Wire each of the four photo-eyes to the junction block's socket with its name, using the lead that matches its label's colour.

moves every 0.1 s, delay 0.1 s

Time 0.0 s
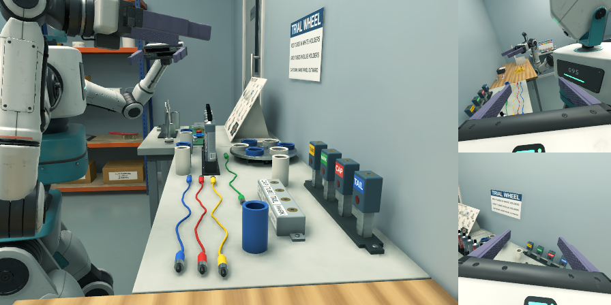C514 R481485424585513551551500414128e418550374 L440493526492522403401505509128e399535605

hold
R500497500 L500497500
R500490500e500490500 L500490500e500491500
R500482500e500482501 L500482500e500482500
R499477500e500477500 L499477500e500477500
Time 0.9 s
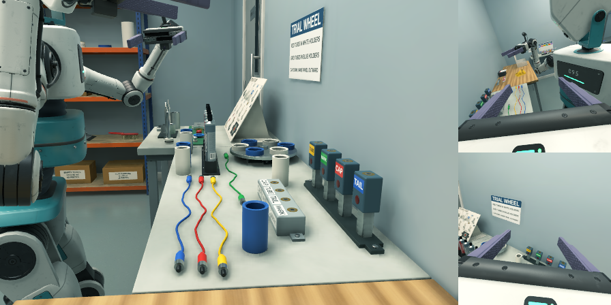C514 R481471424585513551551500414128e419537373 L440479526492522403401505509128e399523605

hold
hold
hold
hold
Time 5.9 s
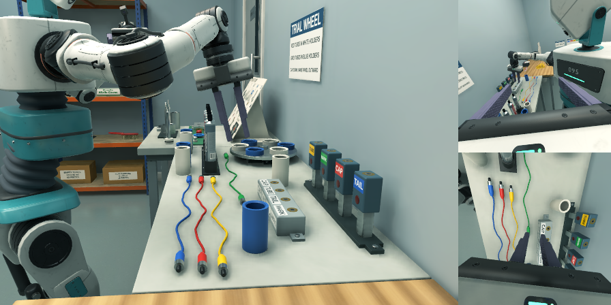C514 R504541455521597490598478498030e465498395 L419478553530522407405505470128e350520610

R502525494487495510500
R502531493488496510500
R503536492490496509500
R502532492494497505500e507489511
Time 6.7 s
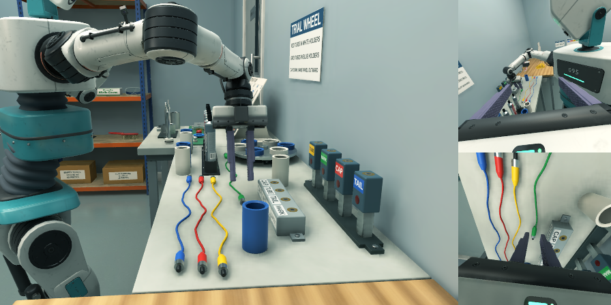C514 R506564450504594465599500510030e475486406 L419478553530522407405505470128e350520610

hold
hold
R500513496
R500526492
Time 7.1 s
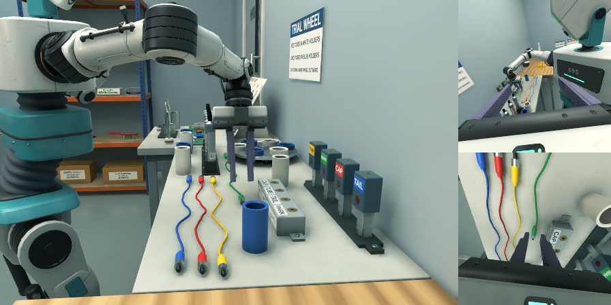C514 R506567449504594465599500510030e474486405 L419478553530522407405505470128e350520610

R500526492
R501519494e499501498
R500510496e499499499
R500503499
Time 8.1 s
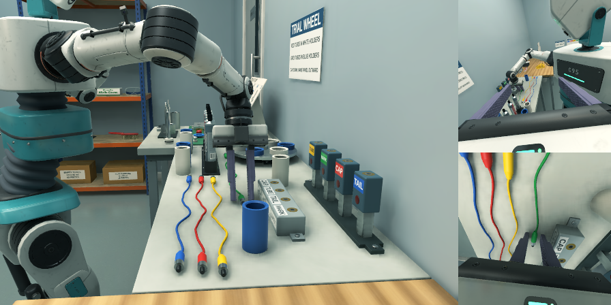C514 R506575446504594466599500510030e474487405 L419478553530522407405505470128e350520610

hold
hold
hold
R501494499
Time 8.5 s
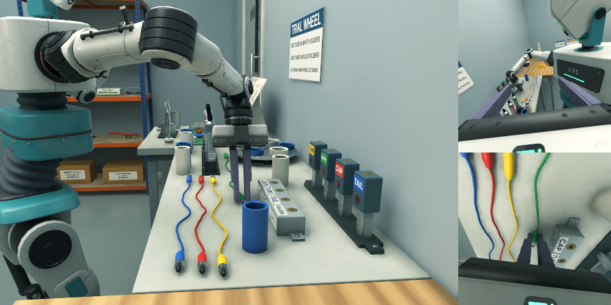C514 R506575446504594466599500510014e474487405 L419478553530522407405505470128e350520610

R501481499500501498500
R502474499502504494500
R504475497503507489500
R505480495504510487500
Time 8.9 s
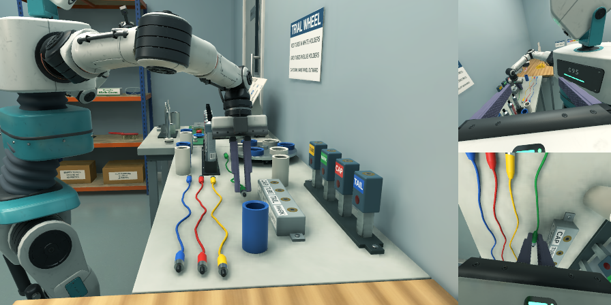C514 R507568446507594468600495508013e471491401 L419478553530522407405505470128e350520610

R506484495505510486500
R507486494506510486500
R507487493507510487500
R508487492507510487500
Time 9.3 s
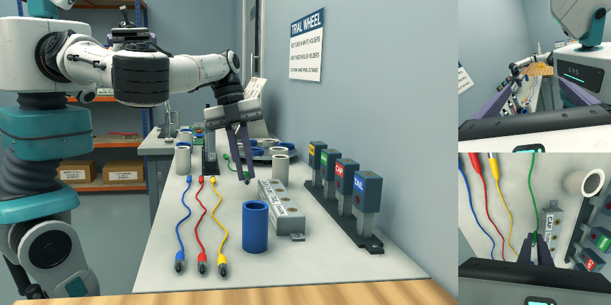C514 R509560444522594473596475491013e463505394 L419478553530522407405505470128e350520610

R508488492507510487500
R508489491508510487500e479518492
R508490490509509487500e476513490
R508490489509509488500e476516492
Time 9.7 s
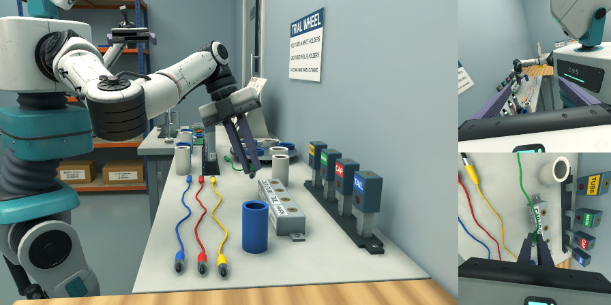C514 R513555440537591481587459473013e454516390 L419478553530522407405505470128e350520610

R508490489510509488500e474522495
R509491489510509488500
R508492488511509488500
R508492488512508489500
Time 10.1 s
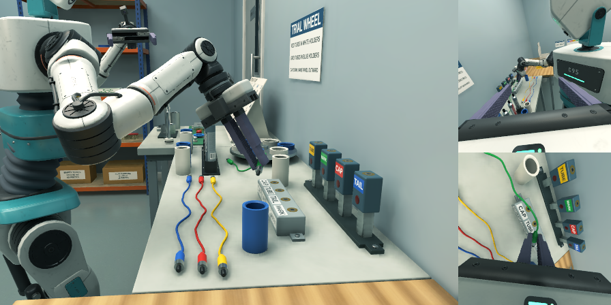C514 R516551435551585488573450454013e442524388 L419478553530522407405505470128e350520610

R508493487512508489500
R508493487512508489500
R507493487512507489500
R507494486513507490500
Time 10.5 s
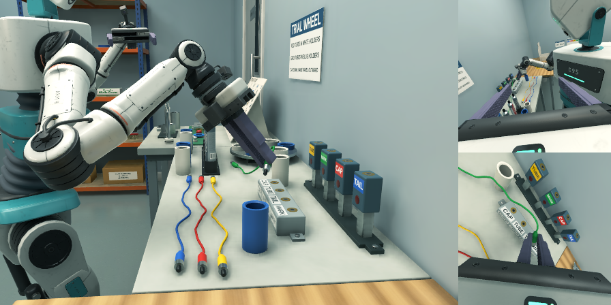C514 R520547429564577496558449436013e430535389 L419478553530522407405505470128e350520610

R507495486514507490500
R507495486514506491500
R507495486514506491500
R507496486515506491500
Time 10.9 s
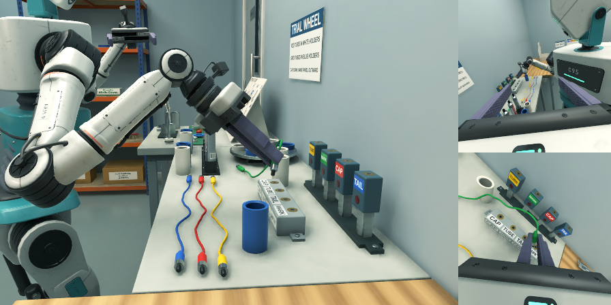C514 R523544422576565505542458419013e416547396 L419478553530522407405505470128e350520610

R507497486515505491500
R507498485515504491500
R507500485516504491500
R506503487516504492500
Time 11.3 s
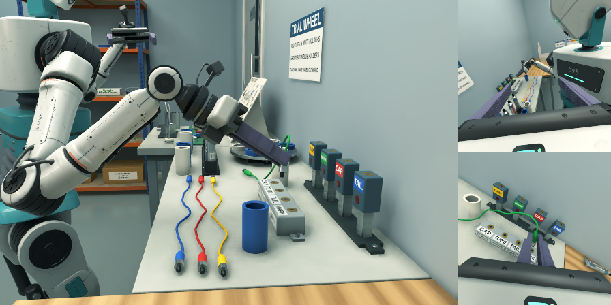C514 R527543416584552514531474408013e409554405 L419478553530522407405505470128e350520610

R506507489516503493500
R505513491515503494500
R504520495514502494500
R502522499510501496500
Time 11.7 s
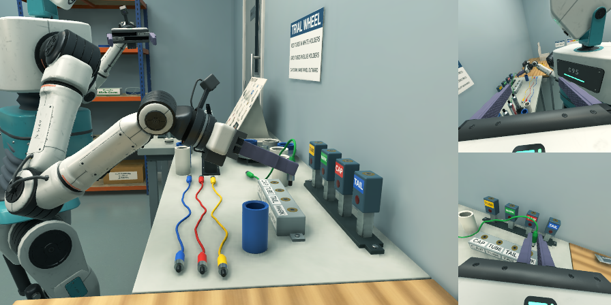C514 R529547412589540520525492404013e406559411 L419478553530522407405505470128e350520610

R501520500504501498500
R501514500
hold
hold
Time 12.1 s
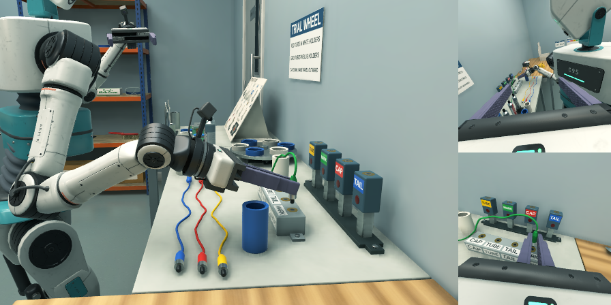C514 R530555411591535522524500403013e403562418 L419478553530522407405505470128e350520610

hold
hold
hold
R500503501
R500506501
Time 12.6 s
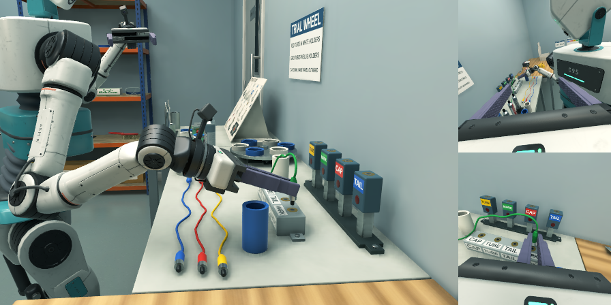C514 R530555411591535522524500403013e403562418 L419478553530522407405505470128e350520610

R500508500
R500508500
R500509500
R500510500500500501500
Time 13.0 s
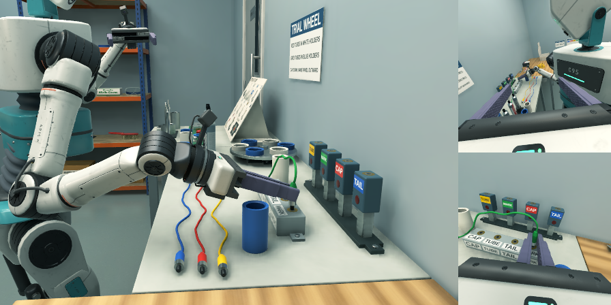C514 R530558411591534522524500403013e402562419 L419478553530522407405505470128e350520610

R500513500500500502500
R501516500500500503500
R501519500499500505500
R501522500
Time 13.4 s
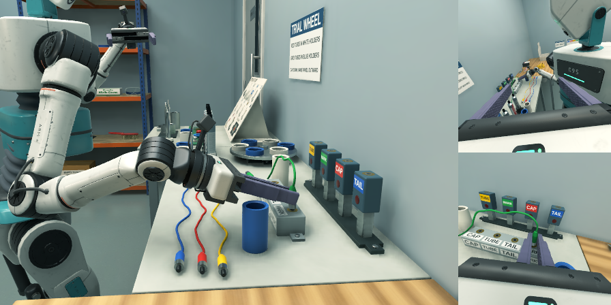C514 R530560411592534522523499403013e401562420 L419478553530522407405505470128e350520610

R500519500500499505500
R501518500
R500513500500499504500
R500507500500500503500
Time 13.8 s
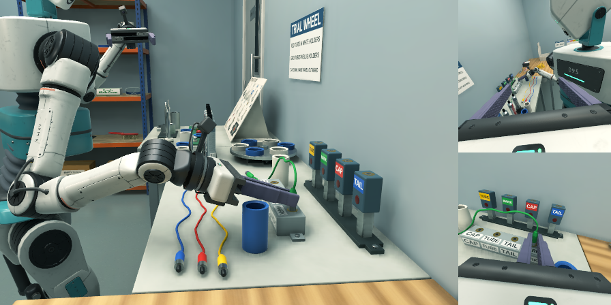C514 R530561411591534522524500403013e401562420 L419478553530522407405505470128e350520610

R500503500500500502500
R500500500
R500499500
R500499500500500500500
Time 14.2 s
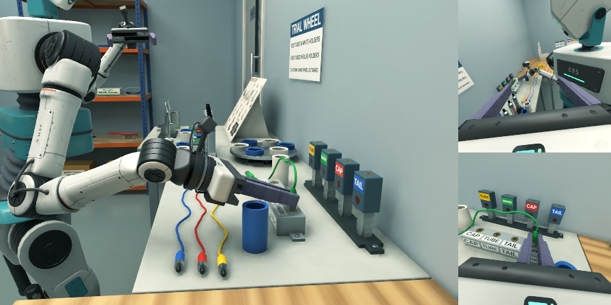C514 R530561411591535522524500403013e402562419 L419478553530522407405505470128e350520610

hold
hold
hold
R500499500500500500517
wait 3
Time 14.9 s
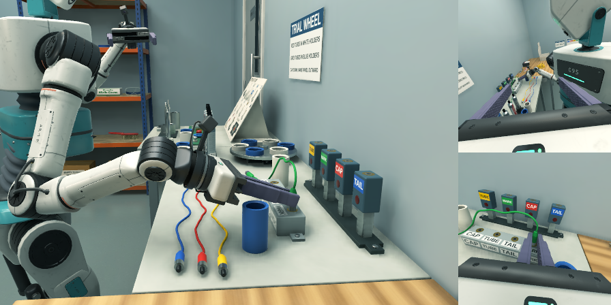C514 R530561411591535522524500403013e401562419 L419478553530522407405505470128e350520610

hold
hold
R498500500
R488494498
R477488496
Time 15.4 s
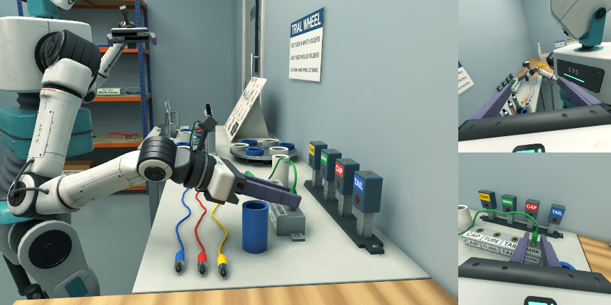C514 R529560411591535522524500403030e400562419 L419478553530522407405505470128e350520610

R468482502503500503500
R465480511506500506500
R473484518509501510500
R485489522511502513500
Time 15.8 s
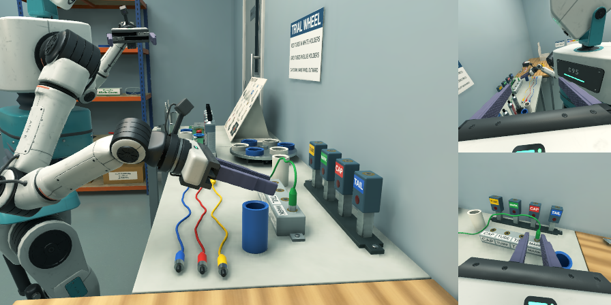C514 R515552413589540524523507403030e391559417 L419478553530522407405505470128e350520610

R493493524512503513500
R497495524512503514500
R499496524511504514500e525499487
R500497524511504514500
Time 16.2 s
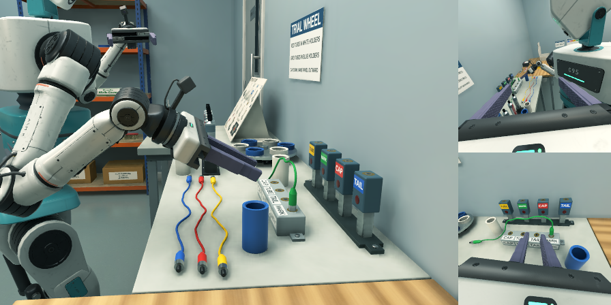C514 R512549424580553528514528405030e399557411 L419478553530522407405505470128e350520610

R501498524511504514500
R502498523510505514500
R502498523509506514500
R502498524509506515500
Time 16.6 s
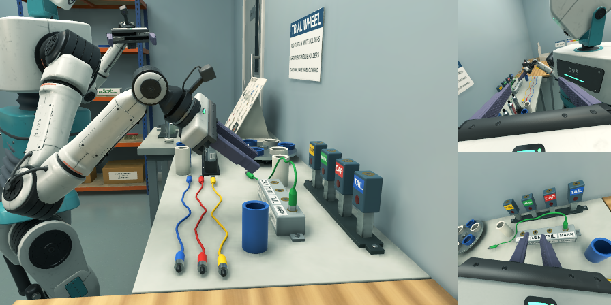C514 R512548434570564531499544410030e413555406 L419478553530522407405505470128e350520610

R502498524509506515500
R502498523509507515500
R502497523508507514500e534486492
R502497523507507514500e530478485
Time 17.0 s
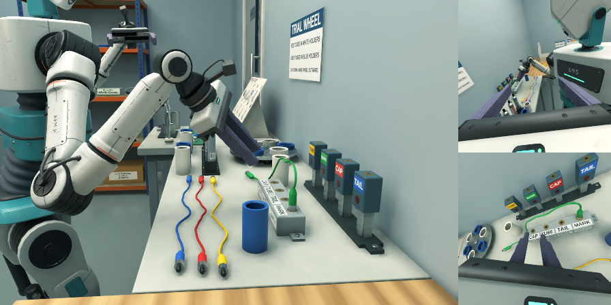C514 R513547444559574533482552417030e425552403 L419478553530522407405505470128e350520610

R501498524507508515500e528470479
R501498524507508515500e529471485
R502498524506508515500e531477495
R502498524506509515500e532480501
